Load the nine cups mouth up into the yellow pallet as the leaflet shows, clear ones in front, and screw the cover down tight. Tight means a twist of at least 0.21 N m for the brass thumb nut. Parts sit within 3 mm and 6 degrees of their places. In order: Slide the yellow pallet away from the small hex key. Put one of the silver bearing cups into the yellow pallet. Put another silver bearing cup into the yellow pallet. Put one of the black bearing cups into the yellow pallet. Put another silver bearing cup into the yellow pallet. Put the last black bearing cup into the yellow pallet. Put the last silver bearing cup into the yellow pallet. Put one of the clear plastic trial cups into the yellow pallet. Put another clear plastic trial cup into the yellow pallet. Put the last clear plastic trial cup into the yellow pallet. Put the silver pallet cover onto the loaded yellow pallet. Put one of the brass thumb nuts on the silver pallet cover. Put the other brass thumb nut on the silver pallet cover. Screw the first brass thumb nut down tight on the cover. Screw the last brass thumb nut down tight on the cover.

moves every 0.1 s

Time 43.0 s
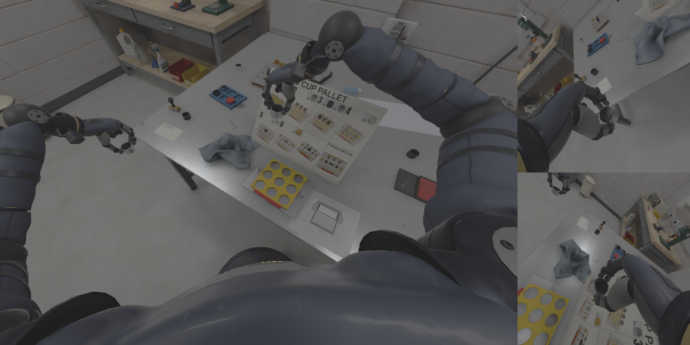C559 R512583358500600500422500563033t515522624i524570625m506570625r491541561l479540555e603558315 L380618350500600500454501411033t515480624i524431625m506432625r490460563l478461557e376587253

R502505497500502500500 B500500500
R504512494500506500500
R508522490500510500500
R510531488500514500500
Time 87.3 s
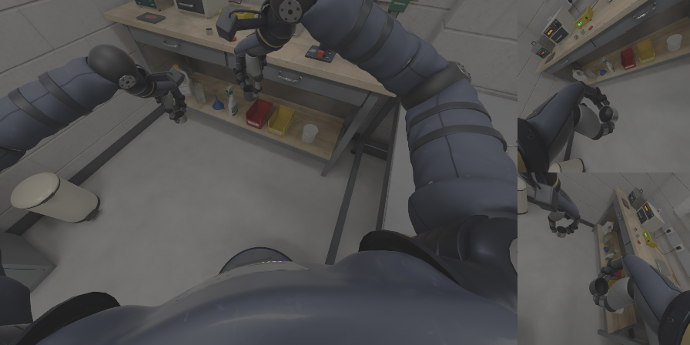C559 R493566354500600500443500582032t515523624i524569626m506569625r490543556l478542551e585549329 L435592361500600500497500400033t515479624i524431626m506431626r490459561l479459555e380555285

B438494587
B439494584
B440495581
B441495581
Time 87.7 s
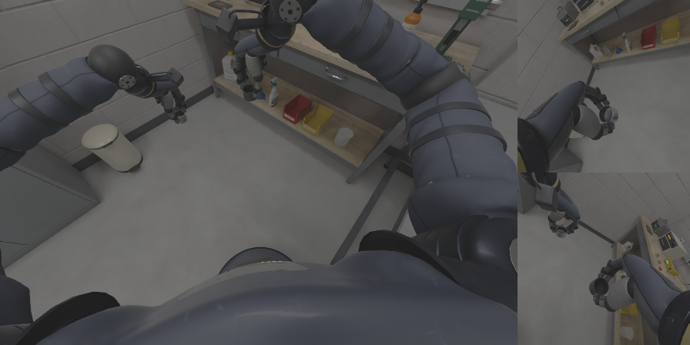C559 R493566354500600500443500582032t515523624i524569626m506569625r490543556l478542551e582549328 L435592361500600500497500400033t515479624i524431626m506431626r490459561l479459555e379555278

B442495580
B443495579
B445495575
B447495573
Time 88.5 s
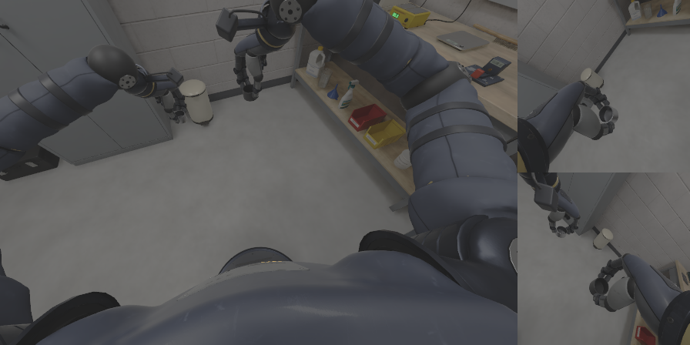C559 R493566354500600500443500582032t515523624i524569626m506569625r490543556l478542551e582549328 L435592361500600500497500400033t515479624i524431626m506431626r490459561l479459555e378555278

B460497553
R502500501 L502500501 B463497548
B466498544
B469498538
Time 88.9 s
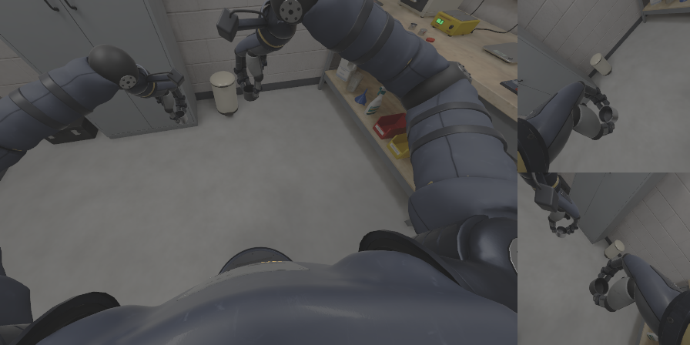C559 R493566354500600500443500582032t515523624i524569626m506569625r490543556l478542551e583549329 L435592361500600500497500400033t515479624i524431626m506431626r490459561l479459555e379555282

B472498533
B476499528
R501500501 L501500501 B480499522
B484499519
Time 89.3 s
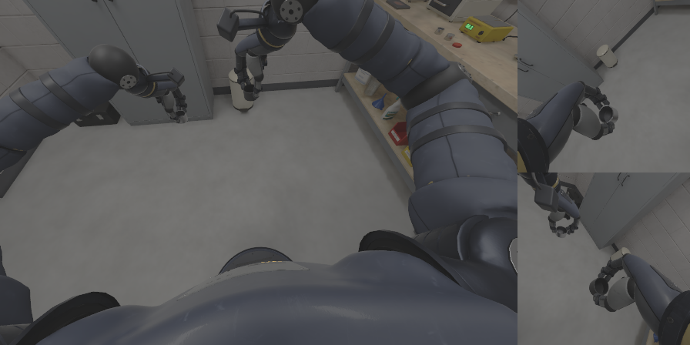C559 R493566354500600500443500582032t515523624i524569626m506569625r490543556l478542551e583549328 L435592361500600500497500400033t515479624i524431626m506431626r490459561l479459555e379555281

B487499515
L501500501 B491499511
R501500500 B495499507
hold
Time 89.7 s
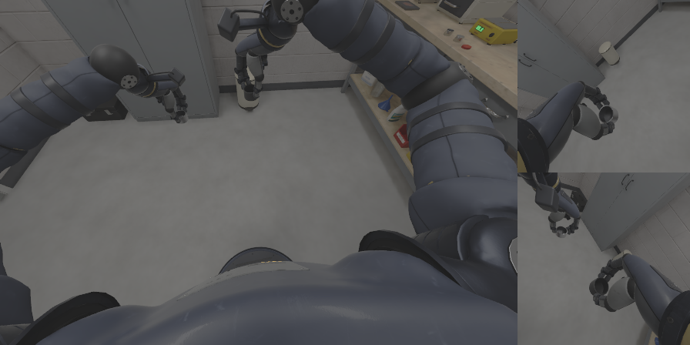C559 R494566354500600500443500582032t515523624i524569626m506569625r490543556l478542551e582549328 L435592361500600500497500400033t515479624i524431626m506431626r490459561l479459555e379555279

hold
hold
hold
hold
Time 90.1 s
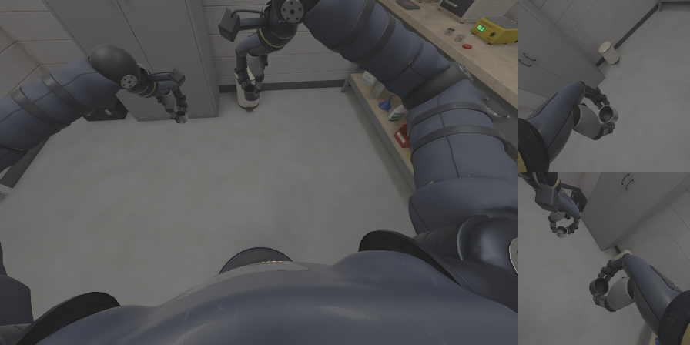C559 R494566354500600500443500582032t515523624i524569626m506569625r490543556l478542551e582549328 L435592361500600500497500400033t515479624i524431626m506431626r490459561l479459555e379555278

hold
hold
R500500500
hold
hold
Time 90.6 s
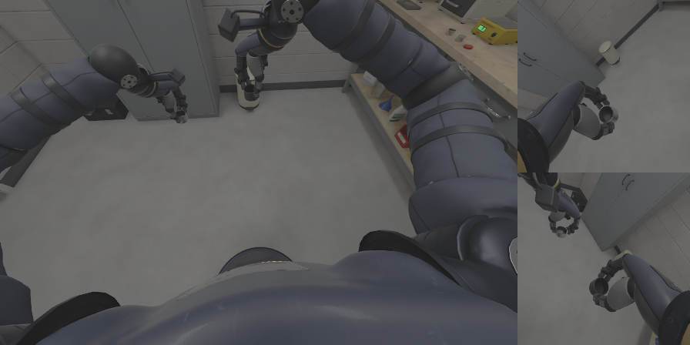C559 R494566354500600500443500582032t515523624i524569626m506569625r490543556l478542551e582549328 L435592361500600500497500400033t515479624i524431626m506431626r490459561l479459555e379555279

B499500500
B495500501
B489500503
B481500504
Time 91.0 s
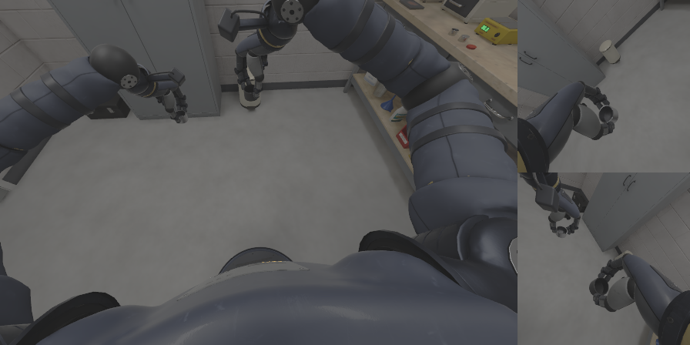C559 R494566354500600500443500582032t515523624i524569626m506569625r490543556l478542551e582549327 L435593361500600500497500400033t515479624i524431626m506431626r490459561l479459555e379555278

B473500503
B466500502
B460501503
B454501506
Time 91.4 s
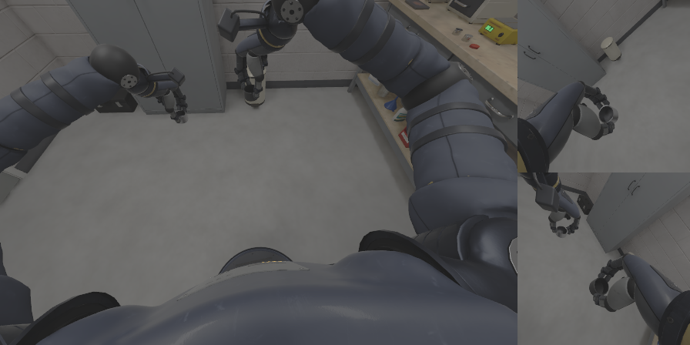C559 R494566354500600500443500582032t515523624i524569626m506569625r490543556l478542551e582549328 L435592361500600500497500400033t515479624i524431626m506431626r490459561l479459555e379555278

B448501510
B442500514
B438500516
B435500517
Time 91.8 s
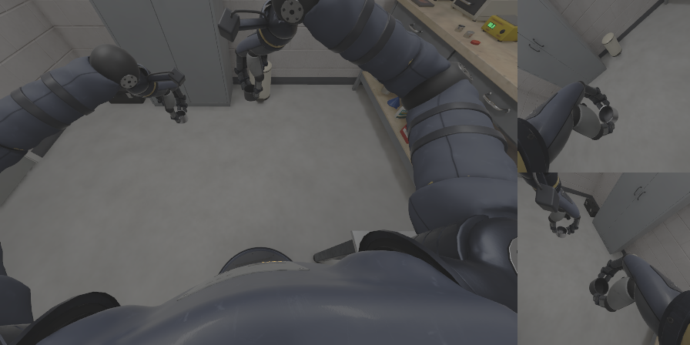C559 R494566354500600500443500582032t515523624i524569626m506569625r490543556l478542551e582549328 L435592361500600500497500400033t515479624i524431626m506431626r490459561l479459555e379555278

B432500518
B429500520
L500499499 B428500522
B427500523
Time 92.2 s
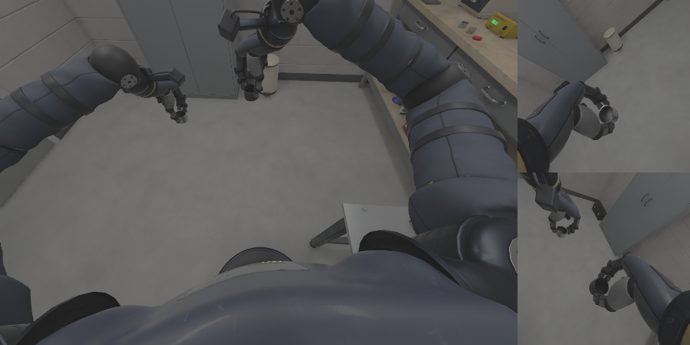C559 R494566354500600500443500582032t515523624i524569626m506569625r490543556l478542551e582549328 L435592361500600500497500400033t515479624i524431626m506431626r490459561l479459555e379555278

B427499524
B428499524
B430499522
B432499520
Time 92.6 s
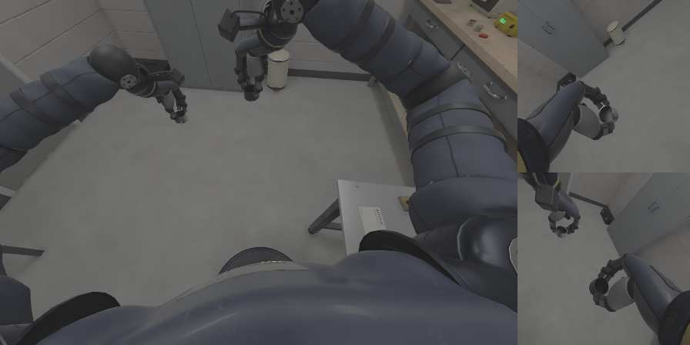C559 R494566354500600500443500582032t515523624i524569626m506569625r490543556l478542551e582549325 L435592361500600500497500400033t515479624i524431626m506431626r490459561l479459555e379555274

B435499520
B439499519
B444500517
B449500516
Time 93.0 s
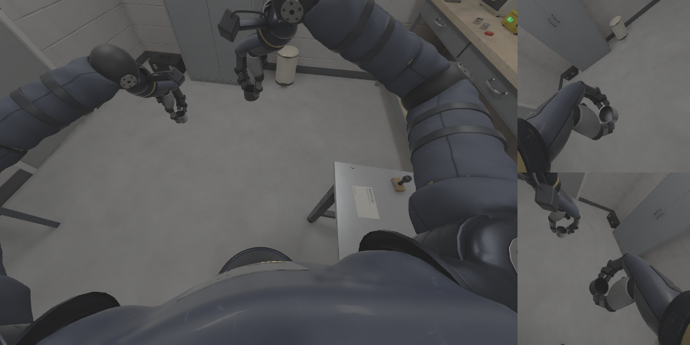C559 R494566354500600500443500582032t515523624i524569626m506569625r490543556l478542551e582549328 L435592361500600500497500400033t515479624i524431626m506431626r490459561l479459555e379555279

B454500515
B461500514
B468500510
B474500508
